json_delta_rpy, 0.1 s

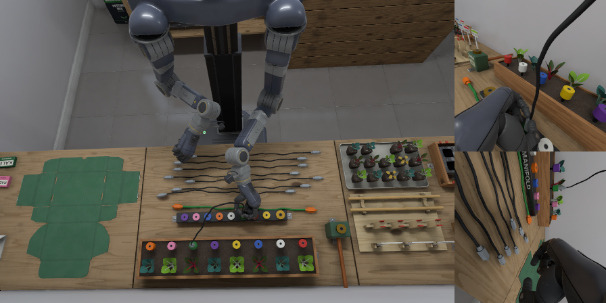R 336 -196 96, -7 -73 -68, 100 -3 -7, 13, tips 18 27 107, 17 67 108, 6 43 74, -10 40 66, -22 39 60. L 599 58 63, 61 -38 -70, -54 -84 -1, 0, tips 20 -37 105, 19 -56 105, 6 -44 71, -10 -40 63, -21 -39 57. Base. Camera 760 55 1143, -37 -4 -93, 2 100 -5

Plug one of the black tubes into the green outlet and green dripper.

{"right": {"grip": 0.13}}
